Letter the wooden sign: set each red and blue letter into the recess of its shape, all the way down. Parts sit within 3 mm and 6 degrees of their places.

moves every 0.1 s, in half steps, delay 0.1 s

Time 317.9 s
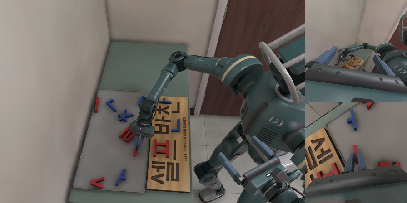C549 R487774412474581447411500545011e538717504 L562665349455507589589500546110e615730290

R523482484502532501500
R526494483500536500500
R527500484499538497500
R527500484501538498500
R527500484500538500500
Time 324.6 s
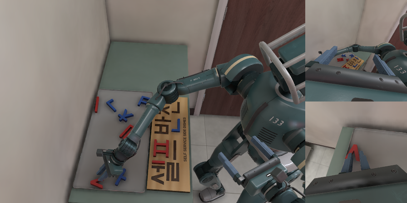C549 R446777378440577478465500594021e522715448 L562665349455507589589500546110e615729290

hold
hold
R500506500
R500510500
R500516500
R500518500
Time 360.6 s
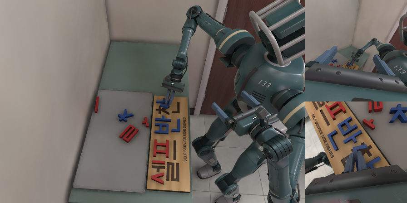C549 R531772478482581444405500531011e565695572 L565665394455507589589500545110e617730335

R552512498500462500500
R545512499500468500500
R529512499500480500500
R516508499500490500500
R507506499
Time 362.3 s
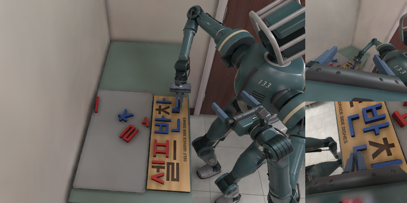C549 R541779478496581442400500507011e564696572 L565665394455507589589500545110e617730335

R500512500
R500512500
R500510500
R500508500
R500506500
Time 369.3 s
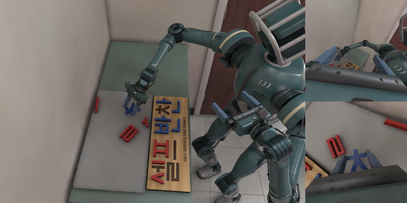C549 R477771467452581466442500582059e538707549 L565665394455507589589500545110e617730335

R568502519500538500500
R570502520500538500500
R568500521500538500500
R568502521500538500500
R568508521501538498500
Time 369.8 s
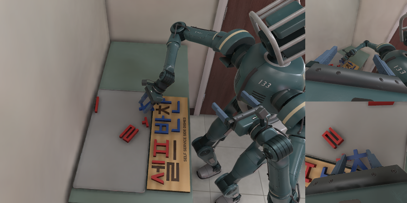C549 R495771472443581484473500596059e542709552 L565665394455507589589500545110e617730335

R570512520501536498500
R568514519500536500500
R562514518500532500500e494518484
R552514516501528498500
R533510509501518498500
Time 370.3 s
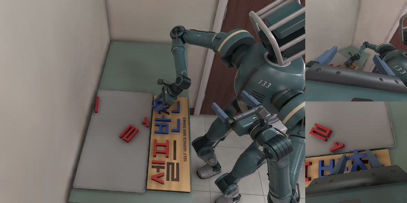C549 R512774477441581501503500600059e541714550 L565665394455507589589500545110e617729335

R518510504500510500500
R507506503500504500500
R502504501
hold
hold
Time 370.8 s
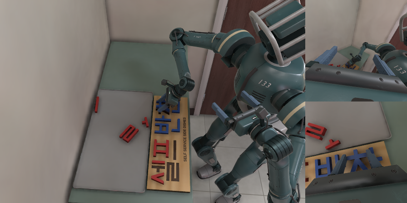C549 R514776478441581504507500600059e541715549 L565665394455507589589500545110e617730335

hold
hold
R500500500
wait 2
R500502500
R500506500
R501510498
R501512498
R498512499
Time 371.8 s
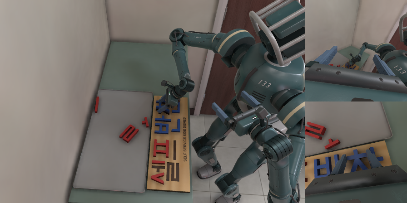C549 R514777478441581504507500600059e541716548 L565665394455507589589500545110e617730335

R498512499
R500512500
R502512501
R500510500
R500508500
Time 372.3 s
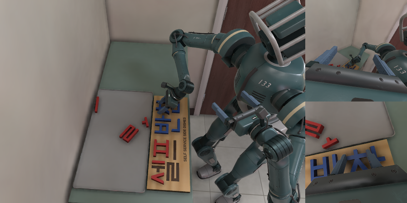C549 R514780478441581504507500600059e541718548 L565665394455507589589500545110e617730335

hold
R502504501500500500500
hold
hold
R500500500500500500500
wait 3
R500500500500500500510
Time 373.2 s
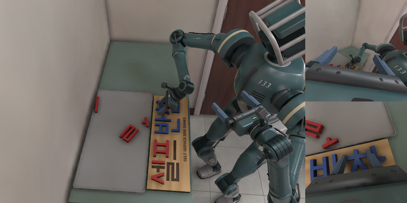C549 R514780478441580504507501600060e541718548 L565665394455507589589500545110e617730335

R500500500500500500506
hold
R500494500
R500486500
R495472502
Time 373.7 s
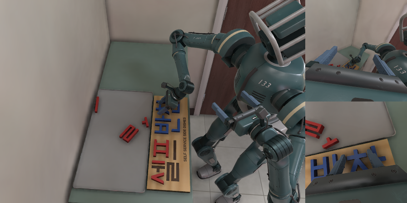C549 R514779478441580504507501600065e541717548 L565665394455507589589500545110e617730335

R488462503
R463460504
R434466508501498503540
R409476510500496504540
R399490512500496504540
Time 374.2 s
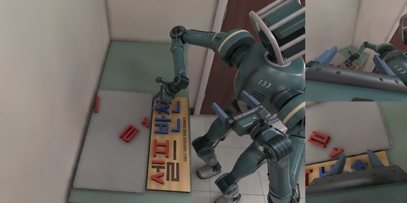C549 R499770479439579503505501600079e541712551 L565665394455507589589500545110e617730335

R394496514500496504536
R393498511500496504500e489490490
R393498511499496506500e485490484
R395500512499496506500
R395500512499496506500
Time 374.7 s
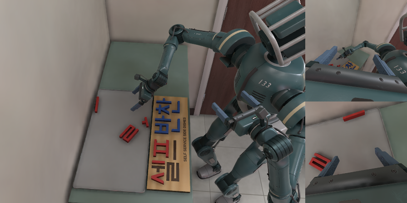C549 R471770483436577501502500600110e539710548 L565665394455507589589500545110e618729335

R393498511499496506500
R396502510500496504500
R395508512502496505500
R393514511499496506500
R396520510499496506500
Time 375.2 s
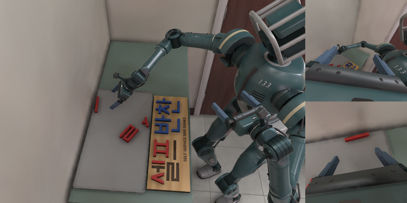C549 R442772486433574499499501600110e533712538 L565665394455507589589500545110e618729335

R404522510
R419524508500498504500e475510435
R445520505500498504500
R470516503
R488510501
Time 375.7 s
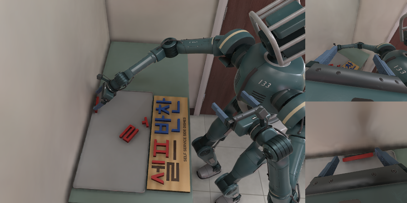C549 R427777488431572498497500600110e528715524 L565665394455507589589500545110e617729335

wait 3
R500500500
hold
hold
R500502500
R500506500
R501510498
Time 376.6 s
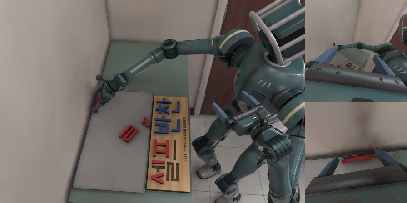C549 R427778488431572498497500600110e528715523 L565665394455507589589500545110e617730335

R501512498
R501512498
R503512499
R501512498
R500512500
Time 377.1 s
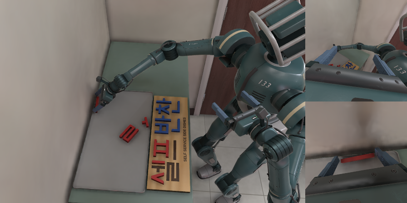C549 R427780488431572498497500600110e528717522 L565665394455507589589500545110e617730335

R500512500
R500508500
R500506500
hold
hold
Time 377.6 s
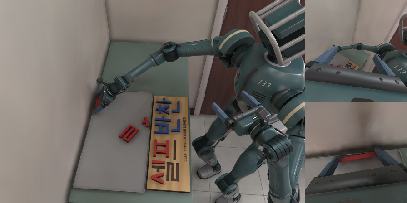C549 R427783488431572498497500600110e528718521 L565665394455507589589500545110e617730335

hold
R500498500500500500460
R500498500500500500460
R500500500500500500460
R500500500500500500490
R500496500500500500490
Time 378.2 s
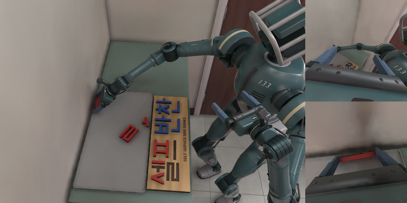C549 R427783488431572498497500600107e528718522 L565665394455507589589500545110e617730335

R500486500500500500490
R503472499
R506460496
R519456487500502500500
R546458469
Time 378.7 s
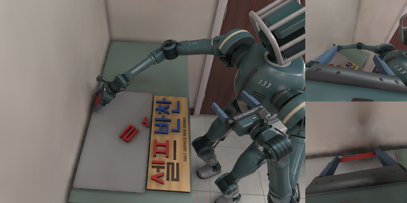C549 R428776487431572498497500600107e528715526 L565665394455507589589500545110e617730335

R570468451
R583482442500502500500
R589496438
R592502437501502498500e504502506
R592504437501502498500e498502495
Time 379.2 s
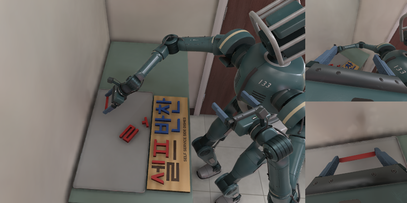C549 R447770474430572499499500600107e530714532 L565665394455507589589500545110e617730335

R591502435
R591502435500504500500
R593502436
R592502437501502498500
R590502437501502498500
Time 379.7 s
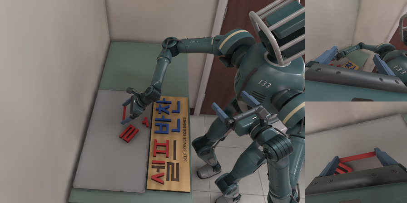C549 R474771455430572501501500600107e529717526 L565665394455507589589500545110e617730335

R590502437
R590502437500502500500e493520441
R590500437500504500500e490510433
R591500435e485492424
R590502437e483478414
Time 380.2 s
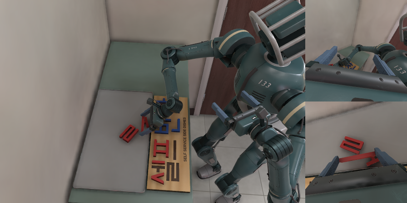C549 R498771438430572502504501600107e527721511 L565665394455507589589500545110e617729335

R589504438501502498500e486470405
R592506437501504498500e492466396
R590510437e503466386
R586514441e511468392
R576514448500502500500e520478403
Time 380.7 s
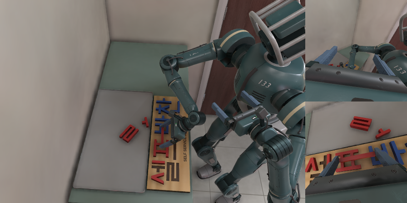C549 R519772423431572504506500600107e526712484 L565665394455507589589500545110e617729335

R559512459e520478421
R536510475e515484450
R517506488501500498500e508488473
R506504496e504490486
R503504499e502490492
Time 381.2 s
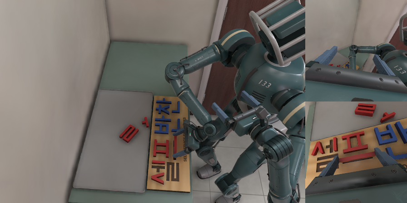C549 R531775416431572505507500600107e529708471 L565665394455507589589500545110e617730335

hold
hold
hold
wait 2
R498502499
R498506499
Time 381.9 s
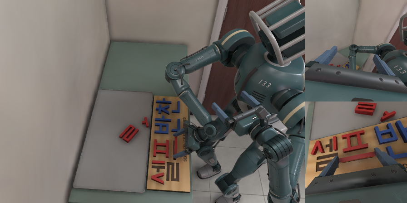C549 R531775415431572504507500600107e530708471 L565665394455507589589500545110e618729335

R497510496499500502500
R497510496
R499512497
R501512498
R500512500
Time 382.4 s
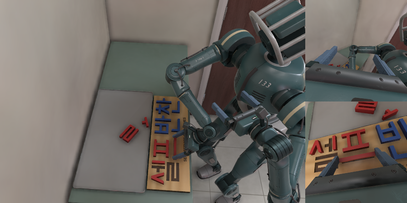C549 R530778415430572504507501600107e530709470 L565665394455507589589500545110e618729335

R500512500
R500510500500502500500
R500508500
R500506500
hold
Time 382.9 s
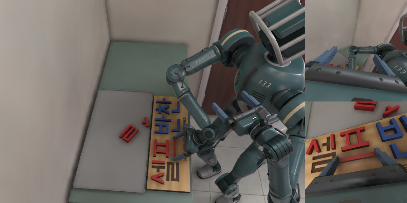C549 R530781415430572505507501600107e531711470 L565665394455507589589500545110e618729335

hold
R500500500500500500510
hold
R500498500
R500490500
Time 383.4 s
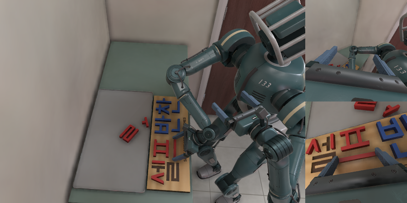C549 R530781415430572505507501600110e531711470 L565665394455507589589500545110e618729335

R499478502
R495466506500498500500
R486460515501496498500
R468464540500492496500
R451472561501490494462
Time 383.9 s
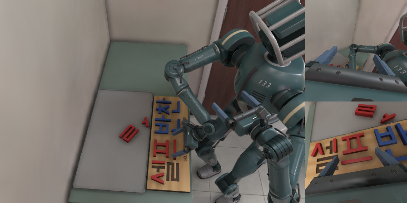C549 R527772419431573502504501600110e527705476 L565665394455507589589500545110e618729335

R439486577501486494500e467458606
R434498582500486491500e475460617
R433506585500486491500e486466622
R433512585502486492500
R435518586502484492500
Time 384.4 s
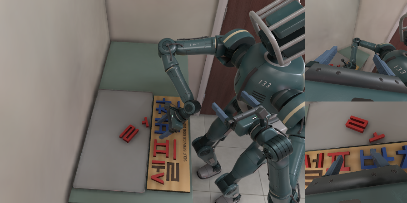C549 R508772442437578494490500599072e521696506 L565665394455507589589500545110e618729335

R436520583502484492500
R443522573501486494500e519486591
R455520558500490496500
R469516536500494496500
R484510519
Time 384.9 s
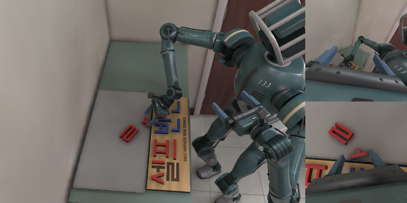C549 R497777457442581488480500598072e526694528 L565665394455507589589500545110e618729335

hold
R499502502
hold
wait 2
R502504496
R501510494
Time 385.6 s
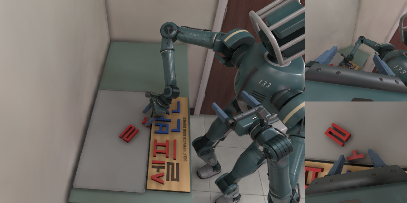C549 R496778458443581488480500598072e526694528 L565665394455507589589500545110e618729335

R499514493
R498516495
R500514496
R501514498
hold
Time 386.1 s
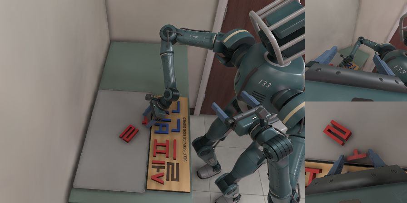C549 R496782457443581488481500598072e525696526 L565665394455507589589500545110e618729335

R500506500
hold
R500502500500500500460
R500500500500500500460
R500500500500500500460
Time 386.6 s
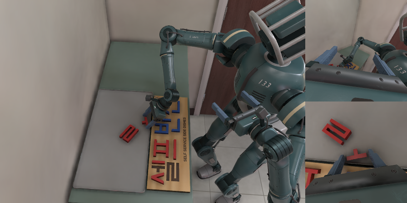C549 R496783457443581488480500598062e525697526 L565665394455507589589500545110e618729335

R500500500500500500460
R500500500500500500490
R500500500500500500490
R500494500500500500490
R500484500
R501472498500498500500
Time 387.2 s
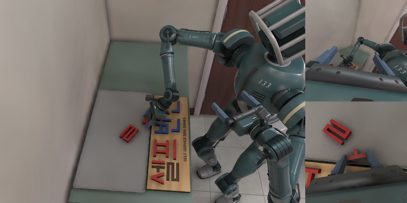C549 R496781457443581488480500598059e525696527 L565665394455507589589500545110e618729335

R501460494500496500500e499474506
R503456479500490500500e499466497
R506460459500478500500
R512472442500468500500
R513486431500462500500
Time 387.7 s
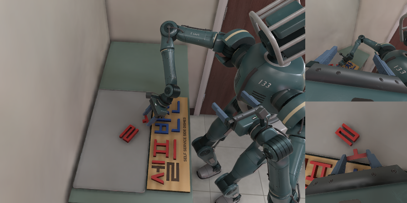C549 R498771447446581478463500593059e525690525 L565665394455507589589500545110e617730335

R515496427500460500500
R516500425500460500500e490494460
R515500427500460500500e491488458
R515500427497460501500e493488459
R516500428498460499500
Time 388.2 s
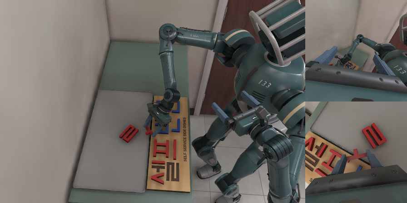C549 R502771428457581460432500573059e522688515 L565665394455507589589500545110e617730335

R516500428500460500500
R516498428500458500500
R516498428500458500500e496502456
R516500428498460499500e498500453
R518504429498460499500e499506451
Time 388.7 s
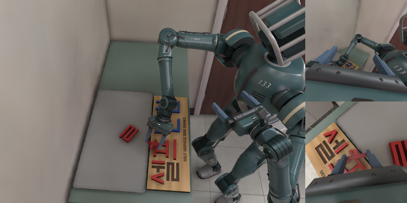C549 R506771411473581448412501547059e522687503 L565665394455507589589500545110e617729335

R519508432500460500500e501510447
R519510432499460502500e502522450
R516512434499462502500e504528455
R514512442500466500500
R511510459500474500500
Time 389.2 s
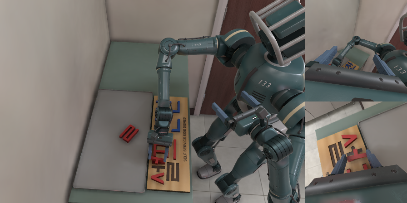C549 R511774392493581442401501512059e522692490 L565665394455507589589500545110e618729335

R509508477499484502500
R503506488499492502500
R502504496
hold
hold
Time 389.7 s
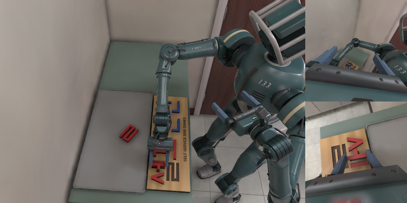C549 R511776390496581442400500507059e523696488 L565665394455507589589500545110e618729335

R500500500
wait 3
R500502500
R497508501
R497512501
R499512502
R499510502
